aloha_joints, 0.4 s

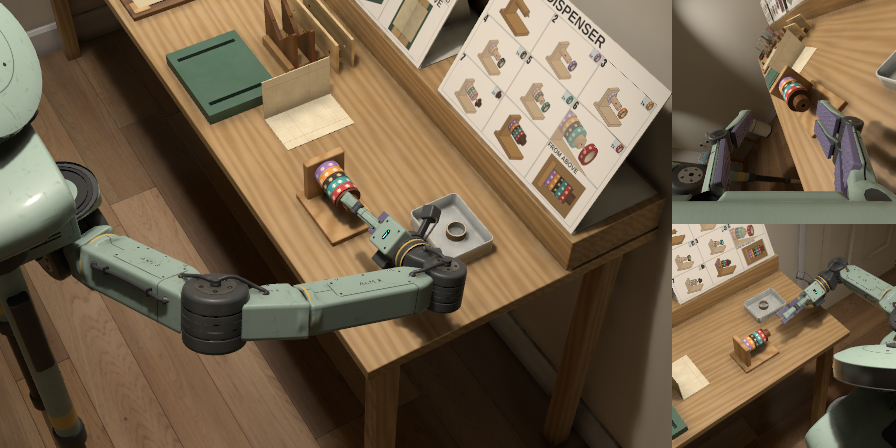R joints 78 108 -111 77 6 90 -51, 683 -179 128, 5 96 -28, 55 -26 -79, 80. Torso joints 541. Base. Camera -11 -1215 1571, 34 55 -76, 85 -53 -1
[1.368, 1.888, -1.943, 1.342, 0.107, 1.578, -0.881, 0.66, 0.541, 0.000, 0.000, 0.000]

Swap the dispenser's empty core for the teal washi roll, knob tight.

[1.461, 1.920, -1.783, 1.414, -0.068, 1.506, -0.985, 0.66, 0.542, 0.000, 0.000, -0.001]
